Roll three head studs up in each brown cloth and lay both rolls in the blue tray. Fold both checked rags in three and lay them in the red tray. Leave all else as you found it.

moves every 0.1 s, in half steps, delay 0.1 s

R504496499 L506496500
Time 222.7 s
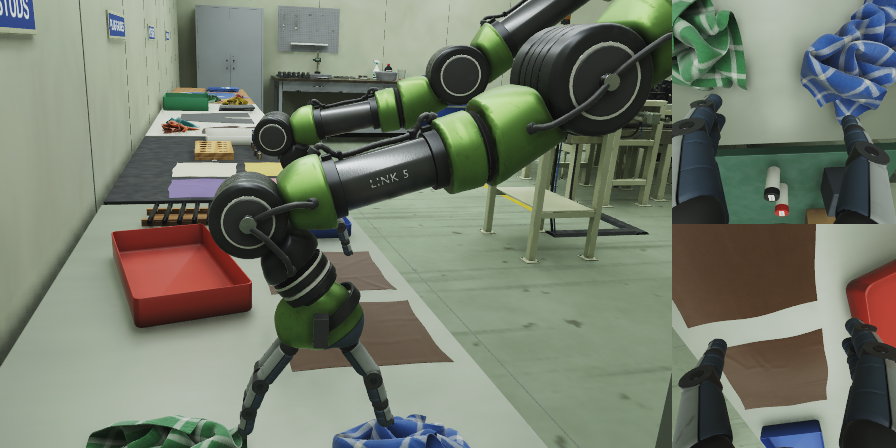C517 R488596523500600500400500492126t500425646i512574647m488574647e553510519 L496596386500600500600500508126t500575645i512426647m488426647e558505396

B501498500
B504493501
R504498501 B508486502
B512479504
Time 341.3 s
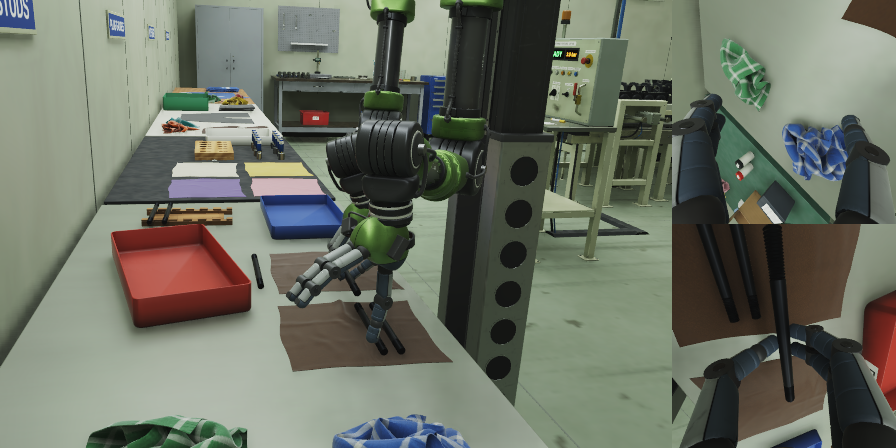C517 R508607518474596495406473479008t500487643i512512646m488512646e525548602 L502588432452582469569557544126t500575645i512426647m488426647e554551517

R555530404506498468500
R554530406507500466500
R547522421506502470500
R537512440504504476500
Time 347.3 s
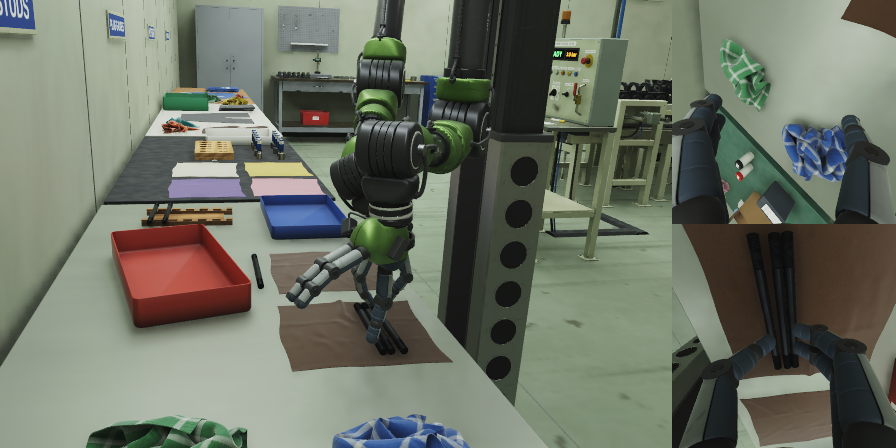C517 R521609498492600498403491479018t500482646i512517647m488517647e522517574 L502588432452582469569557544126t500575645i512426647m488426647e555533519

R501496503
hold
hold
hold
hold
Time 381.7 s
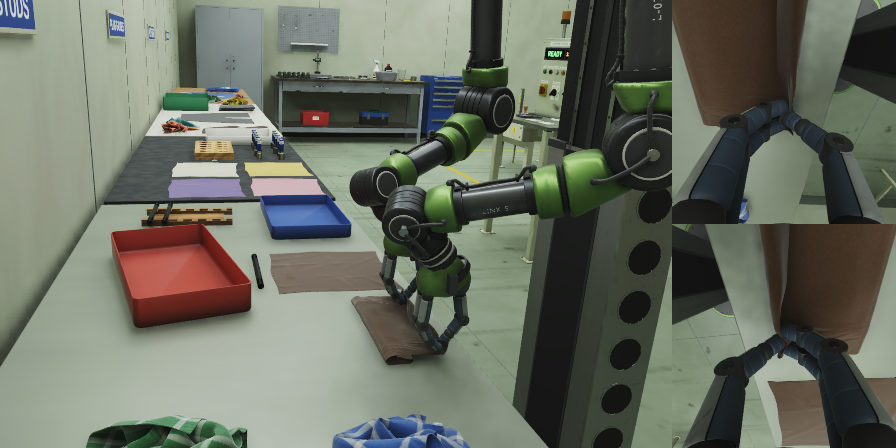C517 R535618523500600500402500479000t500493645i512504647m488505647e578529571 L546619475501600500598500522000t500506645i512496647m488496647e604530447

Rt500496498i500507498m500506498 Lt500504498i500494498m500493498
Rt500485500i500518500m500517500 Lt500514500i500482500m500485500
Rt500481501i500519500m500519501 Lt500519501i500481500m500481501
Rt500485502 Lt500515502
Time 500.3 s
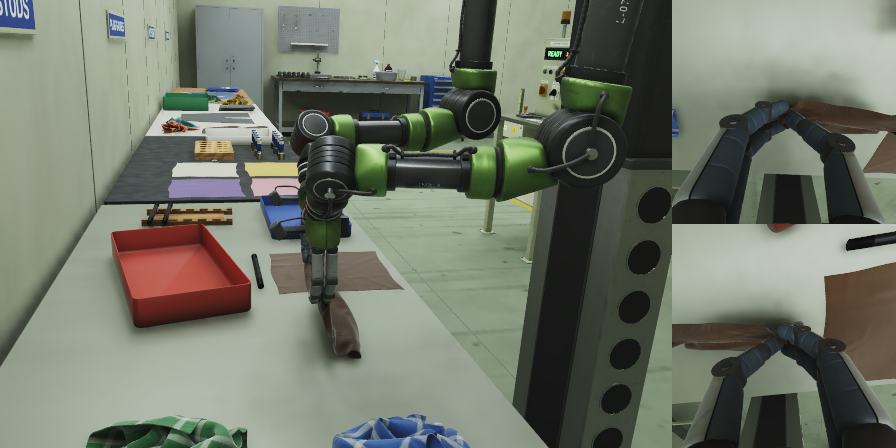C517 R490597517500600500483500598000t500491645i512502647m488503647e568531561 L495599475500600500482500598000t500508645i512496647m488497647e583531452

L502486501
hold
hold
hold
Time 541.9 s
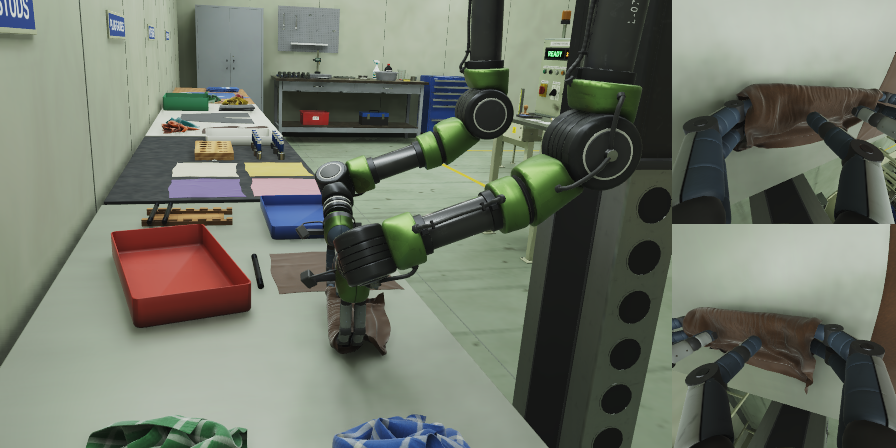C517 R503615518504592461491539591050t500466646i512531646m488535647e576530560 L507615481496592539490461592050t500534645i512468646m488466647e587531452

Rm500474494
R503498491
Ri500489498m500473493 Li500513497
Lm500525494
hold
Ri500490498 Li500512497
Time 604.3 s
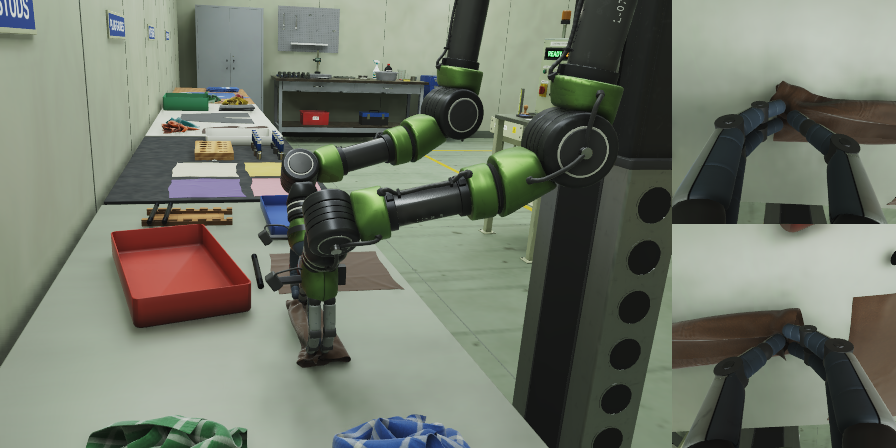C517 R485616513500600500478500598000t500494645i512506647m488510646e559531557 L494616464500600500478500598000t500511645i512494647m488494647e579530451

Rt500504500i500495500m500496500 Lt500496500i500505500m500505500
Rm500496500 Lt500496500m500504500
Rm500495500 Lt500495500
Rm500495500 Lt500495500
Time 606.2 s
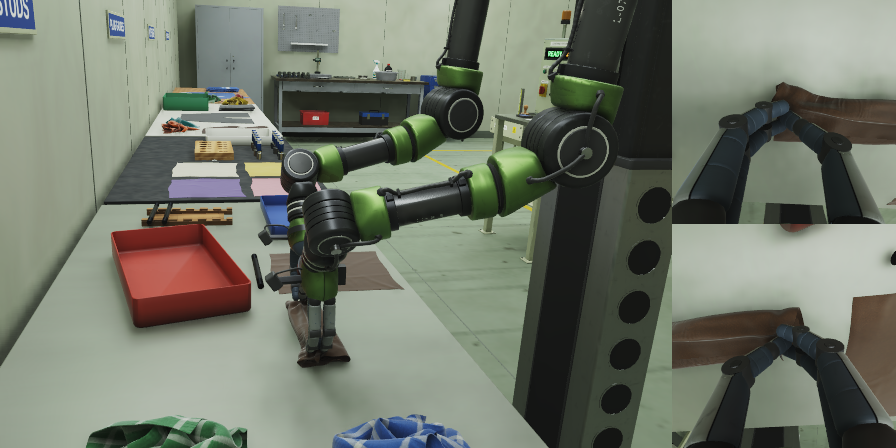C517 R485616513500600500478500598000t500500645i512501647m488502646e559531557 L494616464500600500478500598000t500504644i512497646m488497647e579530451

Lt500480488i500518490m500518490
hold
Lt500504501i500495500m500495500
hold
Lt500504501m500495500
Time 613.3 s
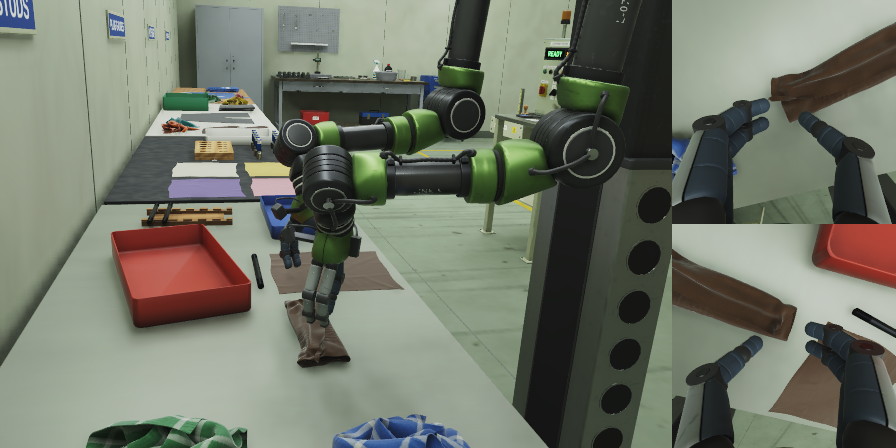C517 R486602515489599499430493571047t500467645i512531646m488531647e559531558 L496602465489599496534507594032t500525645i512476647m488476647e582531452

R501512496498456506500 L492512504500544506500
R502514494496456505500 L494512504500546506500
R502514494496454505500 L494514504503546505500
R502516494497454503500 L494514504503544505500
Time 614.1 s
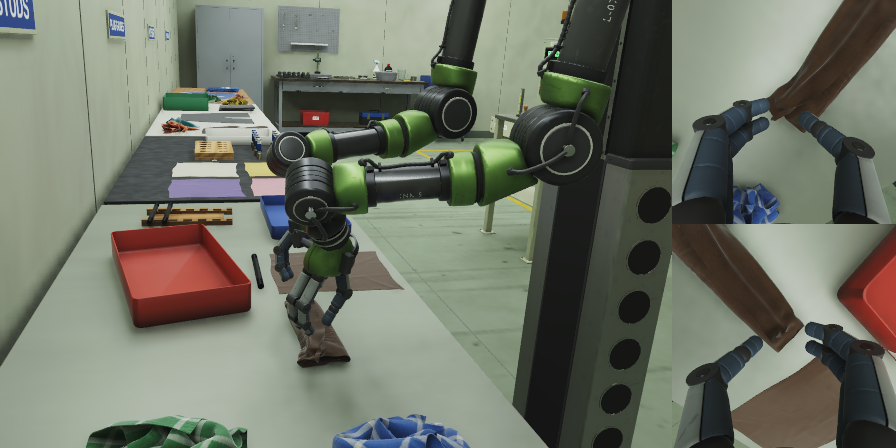C517 R486607513487599489404491527047t500467645i512531646m488531647e554530555 L493608466483598505575510565031t500525645i512476647m488476647e574530452

R508516496494458500500 L500516506504542501500
R505514497496464499500 L500514506504536501500
R505510497496474499500 L501510504504526501500
L501506503502516501500
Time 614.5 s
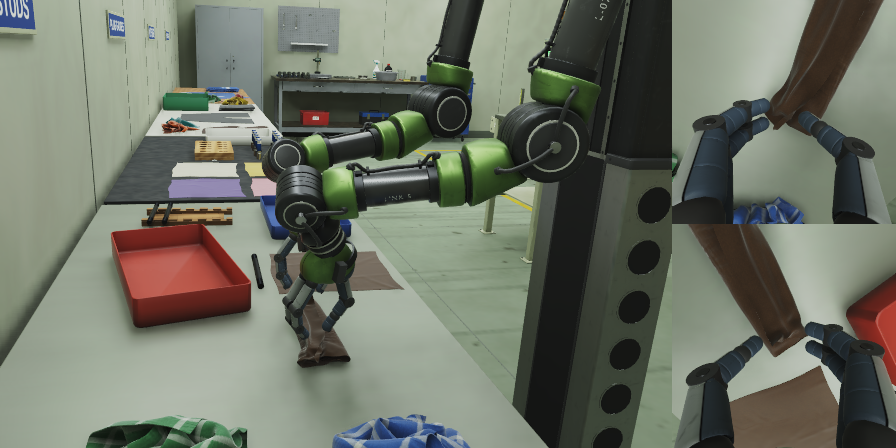C517 R486610512490598484401491509047t500467645i512531646m488531647e552530554 L493610467484598510586509550031t500525645i512476647m488476647e570529452

hold
hold
R502498501 L502498501
hold
hold
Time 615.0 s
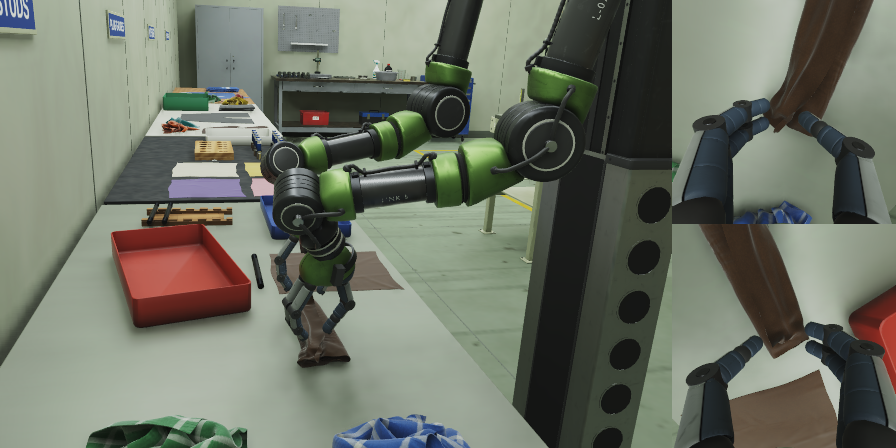C517 R487610512491598483400492505047t500467645i512531646m488531647e551530554 L493610468484598511589509545031t500525645i512476647m488476647e569529452

R499504508 L502506501
R497510516 L503514499
R498518520 L503520499
R496522518499498502500 L503522499
R498524514 L502524501
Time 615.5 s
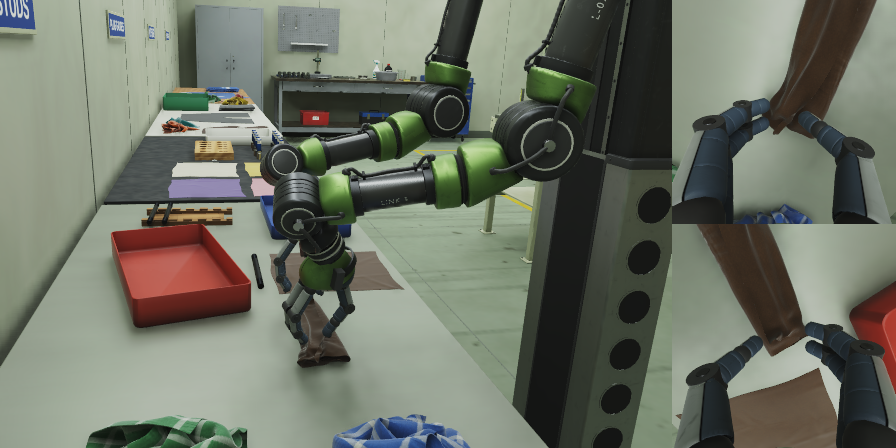C517 R486613514491598483400492505047t500467645i512531646m488531647e550529554 L493613467484598511589509546031t500525645i512476647m488476647e568528452

R497524509 L502522501
R498518506 L502516501
hold
R502504501
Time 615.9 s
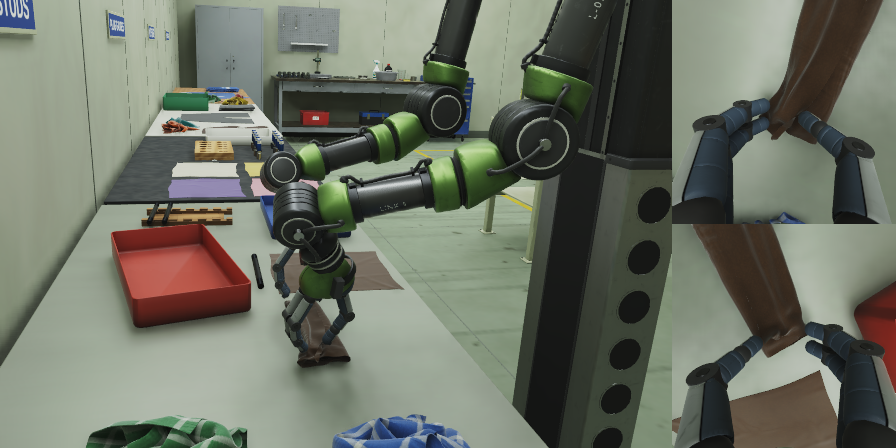C517 R485616515491598483400491504047t500467645i512531646m488531647e549529554 L493616468484598511589509546031t500525645i512476647m488476647e567528452

hold
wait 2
R503500499t500505500i500495500m500495500 L502500501t500496500i500505500m500505500
R501500496
Rt500505500m500495500 L503500503t500496500i500505500m500505500
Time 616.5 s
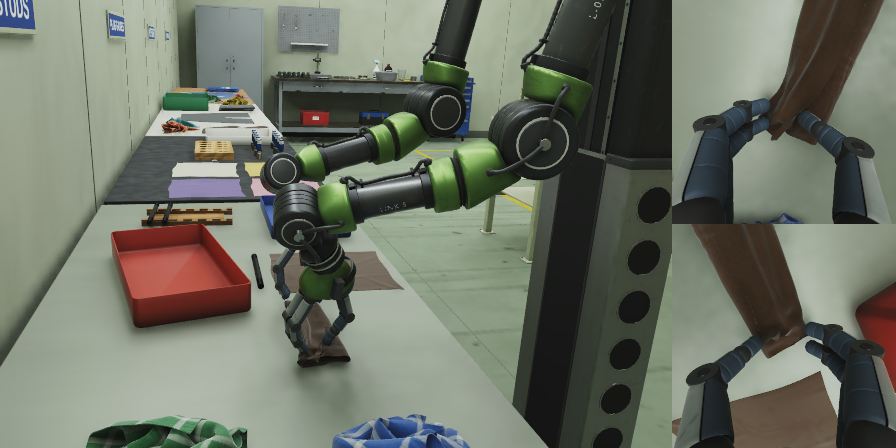C517 R485616515491598483400491504045t500468645i512530646m488531647e549529554 L493616468484598511589509546030t500524645i512477647m488477647e567528452

R500500494t500505500i500496500m500495500 L503500503t500496500i500505500m500505500
Rt500505500i500496500m500495500 Lt500496500i500505500m500505500
R502500494t500505500i500496500m500495500 L503500503t500496500i500505500m500505500
R502500494t500505500i500496500m500495500 Lt500496500i500505500m500505500
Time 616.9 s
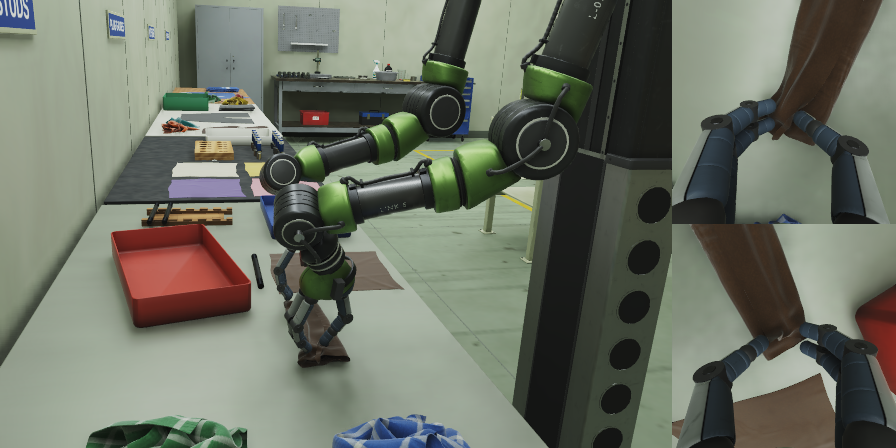C517 R485616514491598483400491504031t500476645i512524646m488523647e548529553 L493616468484598511589509546017t500518645i512484647m488484647e567528452

R502498494t500505500i500496500m500495500 L505500504t500496500i500505500m500505500
R500498494t500505500i500496500m500495500 Lt500496500i500505500m500505500
R500500494t500505500i500496500m500495500 Lt500496500i500505500m500505500
R502500494t500505500i500496500m500495500 L504500501t500496500i500505500m500505500
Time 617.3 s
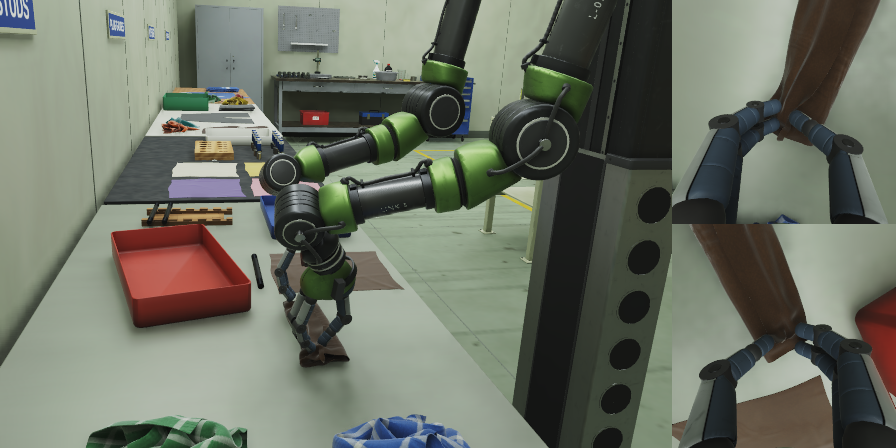C517 R485616514490598483400491504021t500481645i512520646m488518647e548529553 L494616468484598511589509546008t500514645i512489647m488489647e567528452

R502500494t500505500i500496500m500495500 Lt500496500i500505500m500506500
R502500494t500505500i500496500m500495500 Lt500496500i500506500m500506500
R502500494t500505500i500496500m500494500 Lt500496501i500506500m500506500
Rt500505500i500496500m500494500 Lt500495500
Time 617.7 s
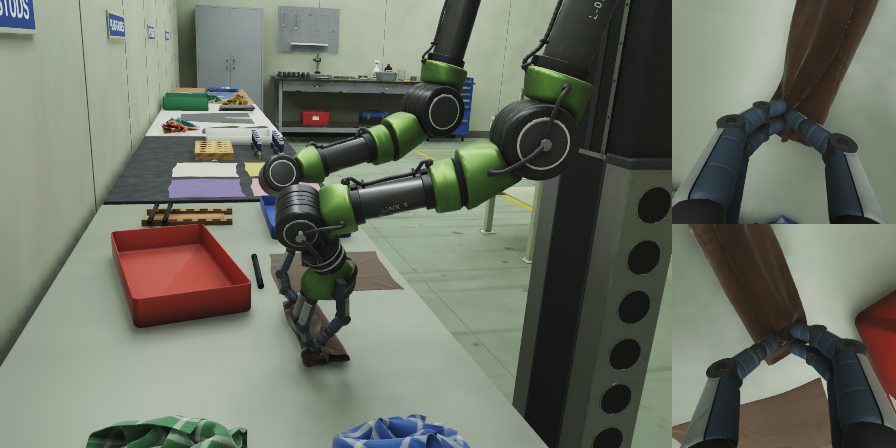C517 R485617513491598483400491504010t500487645i512515646m488513647e548529553 L494617468484598511589509546000t500509645i512495647m488495647e567528452

R501498496t500505500i500496500m500494500 Lt500494500m500504499
R501498498t500505500i500496500m500494500 Lt500493499i500503499
Rt500505500i500496500m500494500 Lt500493497i500506497m500508497
Rt500505500i500496500m500494499 Lt500485492i500513494m500514493
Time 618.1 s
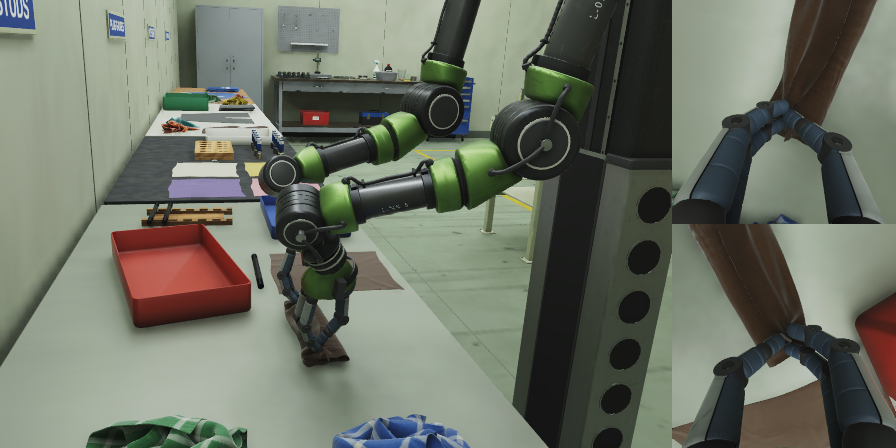C517 R485617512490598483400491504000t500493646i512511646m488506647e547529552 L494616468484598511589509546000t500507647i512497648m488496648e568528452

Rt500506499i500495500m500494499 Lt500478487i500519490m500520489
Rt500505499i500495500 Lt500477486i500519490m500521489
Rt500502499i500495500m500496498 Lt500477486m500521489
Ri500494500 Li500518490
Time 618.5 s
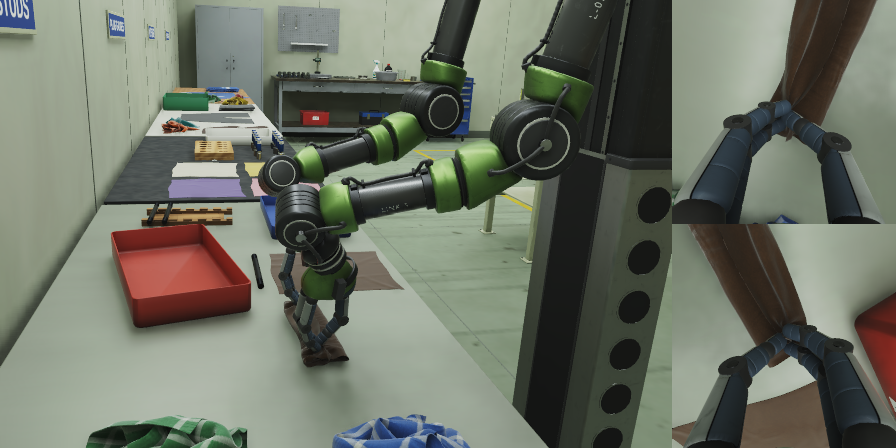C517 R485617512491598483400491504000t500494647i512507647m488506649e547529552 L494617468484598511589509546000t500506646i512499647m488496648e567528452

Rt500504498i500498499m500494497
Rt500512494i500493496m500489495
Rt500516492i500490494m500485493
Rt500513494i500492496m500487495
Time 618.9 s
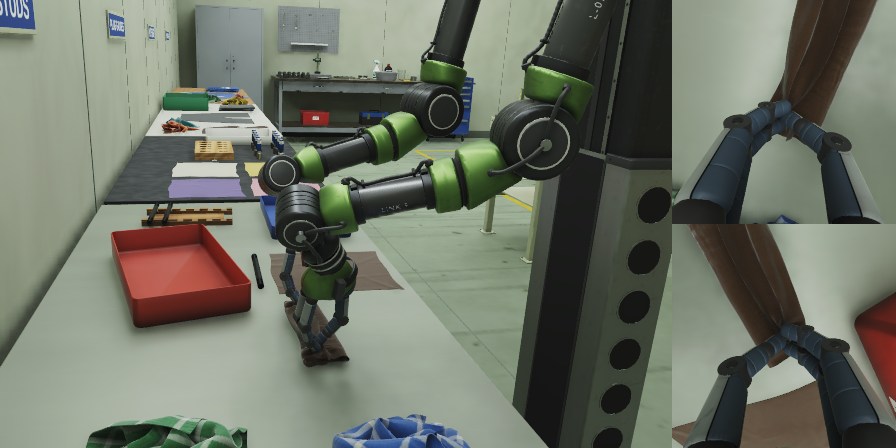C517 R485617512491598483400491504000t500495646i512505647m488505648e547529552 L494617468484598511589509546000t500505646i512499647m488496648e567528452

Rt500513494i500492496m500487494
Ri500491496 L502498501
R500494500501500503500t500514494m500487494 L500494500
R498488499501502504500t500514493 L498488499499500504500
R496480499500502506500i500490495m500486493 L497482501498500506500
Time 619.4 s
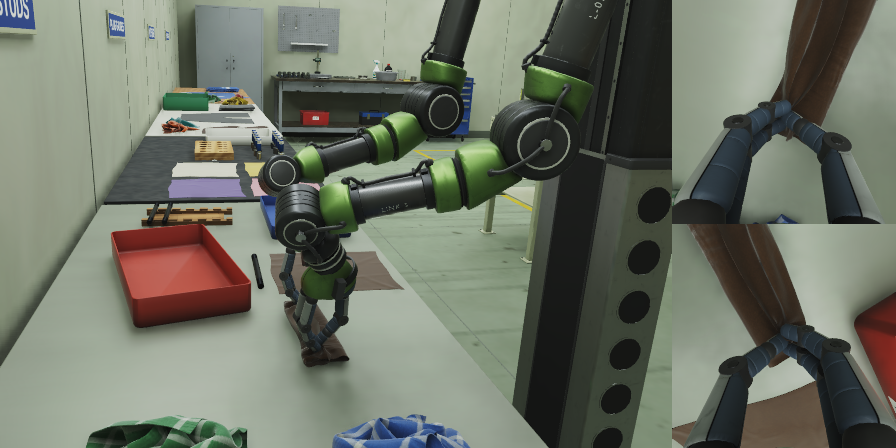C517 R485616512490598483401490504000t500496646i512505647m488505648e548529553 L494616468484598511589509546000t500505646i512499647m488496648e568528452

R496476499501500509500t500515492 L497476501495498509500
R496472499501500511500i500489495 L496472501495498509500
R496472499501500511500m500485493 L496470499495500509500
R494470500501500511500t500516492 L494470498495500509500
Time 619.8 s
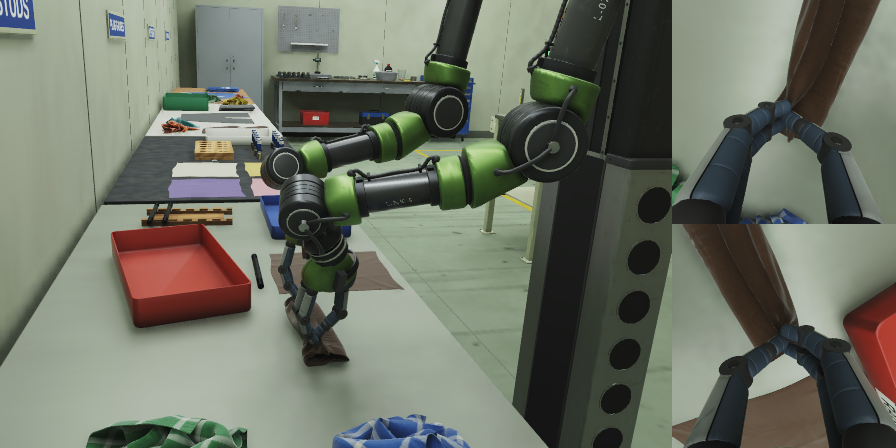C517 R484613512486598483401486504000t500496646i512505647m488504648e550529553 L493613468480598509588513546000t500505646i512499647m488496648e570529453

R494472500501500511500 L496472499495500509500
R494476498501500511500t500516491i500488494m500484492 L496476499495500509500
R496480499t500517491 L496480499
L500488500498500506500
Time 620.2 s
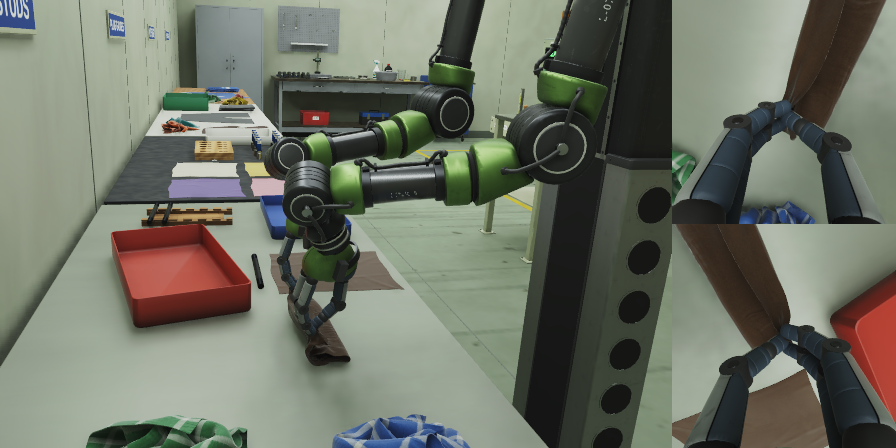C517 R482609512480597484402481504000t500497646i512505646m488504648e553530554 L492609468476597507587519545000t500505646i512499647m488496648e573529453

Ri500487494m500483492
Rt500518490m500483491 L502498501
L500498500500500500500
Ri500486493m500482491
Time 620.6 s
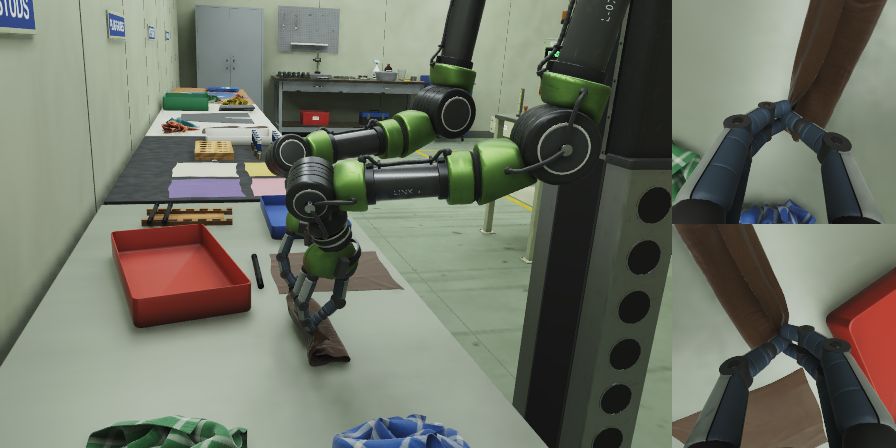C517 R482608512479596484402480504000t500497646i512505646m488504648e554530555 L492608468474596506587520545000t500505646i512499647m488496648e575530453

Rt500519489
hold
R504496499499500502500i500485492m500481490 L506496502499500502500
R508490501501500504500t500520488 L508492501499500504500
R512486502500500506500 L512486502498500506500
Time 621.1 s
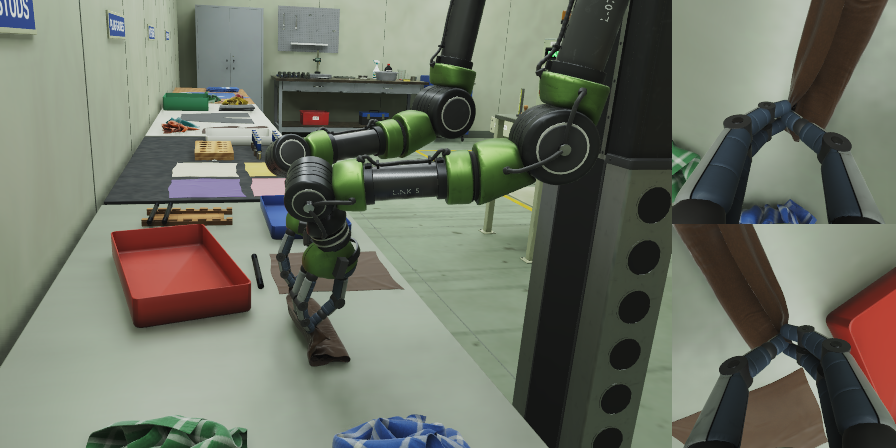C517 R482608512479596484402479505000t500497645i512505646m488504648e555530555 L492608468474596506587520545000t500505646i512499647m488496648e575530453

R514482502500500506500 L514480502496500505500
R516480503499500508500t500521487i500484492m500480489 L518478504496500507500
R516478503499500508500 L518478504496500507500
R516478503501500509500 L516478503496500507500
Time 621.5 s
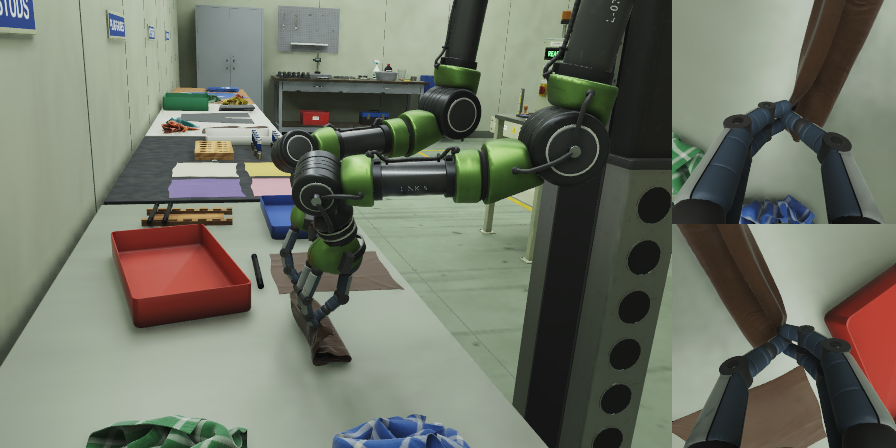C517 R484605512476596484403476505000t500497645i512505646m488504648e557530556 L493605468472596505586523545000t500505646i512499647m488496648e578530453

R516478503501500509500t500522487i500483492 L516478503496500507500
R516478503501500509500 L516478503496500507500
R516478503499500508500 L518478504497500508500
R516478503499500508500 L518478504497500508500
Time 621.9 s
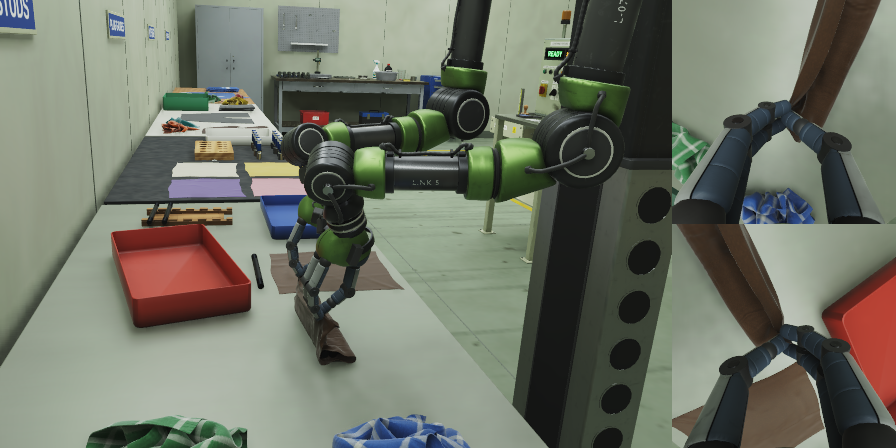C517 R486602512471594484404471504000t500497645i512504646m488504648e563531559 L495602469468595502585528544000t500505646i512499647m488496648e584531452

R518478504499500508500 L518478504497500508500
R518478504499500508500 L518478504496500507500
R518478504499500508500 L516478503495500509500
R516478503501500509500 L516478503495500509500
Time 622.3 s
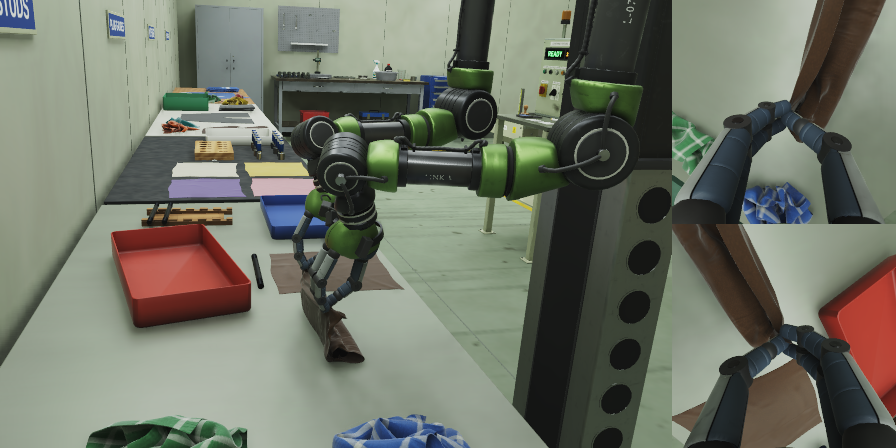C517 R488598513467593484406467505000t500497645i512504646m488504648e568531561 L498598469464593501584532544000t500505646i512499647m488496648e589531452

R516480503501500509500 L516480503496500507500
R514482502 L514482502498500506500
R512486502 L512486502498500506500
R508492501499500502500
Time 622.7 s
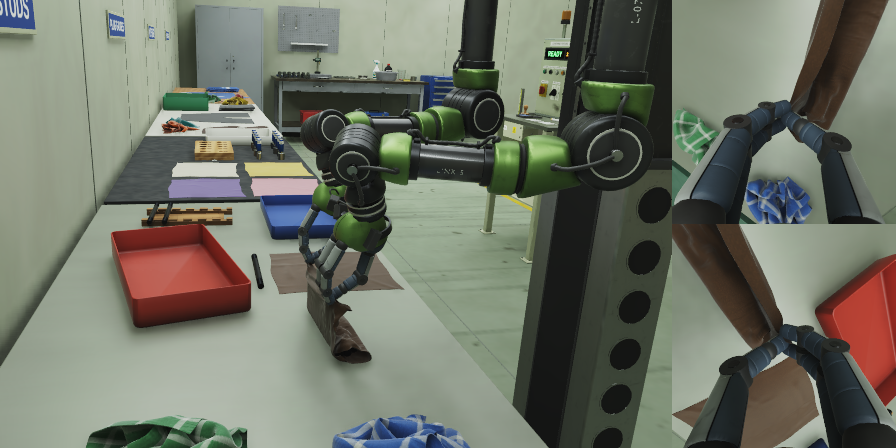C517 R490595513463592484407463504000t500497645i512504646m488504648e571531563 L500595470460592499583536543000t500505646i512499647m488497648e593531451

R504494499499500502500
hold
R502498501
hold
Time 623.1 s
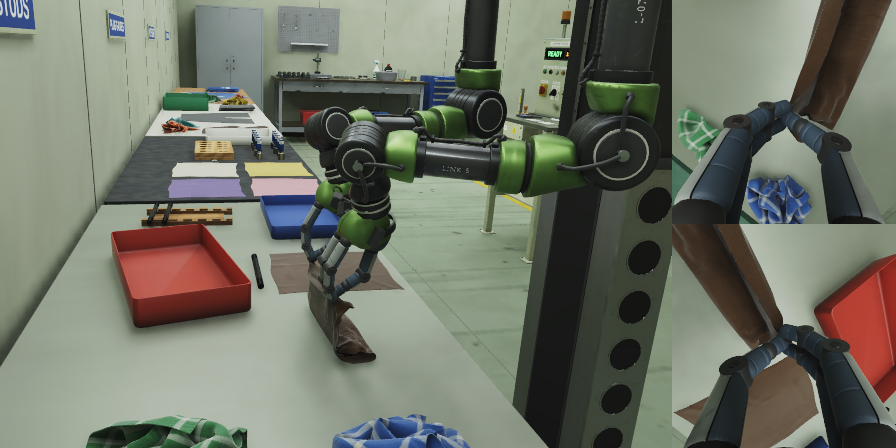C517 R491595513462591484407463504000t500497645i512504646m488504648e572531563 L500595470459591499582538543000t500505646i512499647m488497648e594531451

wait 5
R504496501 L504496501
R506494502501500503500 L506492500
R508488501501500504500 L510490501497500501500
R510486501 L512488502497500503500
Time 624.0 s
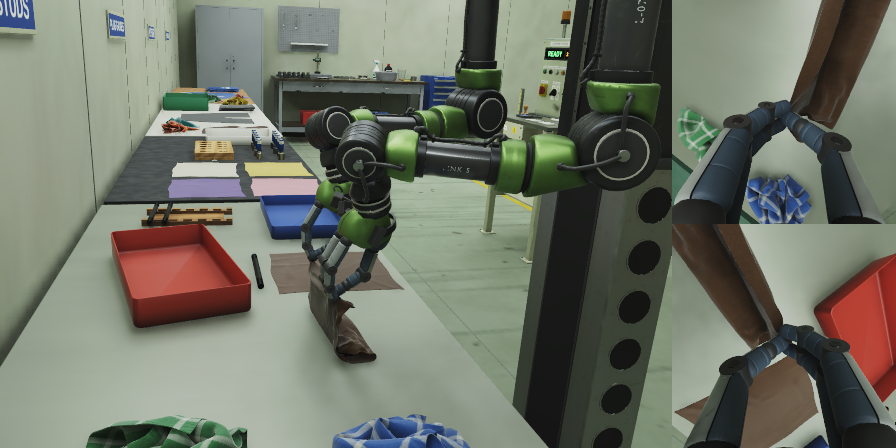C517 R491594514462591484408462504000t500497645i512504646m488504648e572531563 L501594470459591499582537543000t500505646i512499647m488497648e594531451

R512482502500500506500 L514486502496500505500
R514482502 L514486502498500506500
R514482502500500506500m500480489 L513484504498500506500
R514482502500500506500 L514486502498500506500
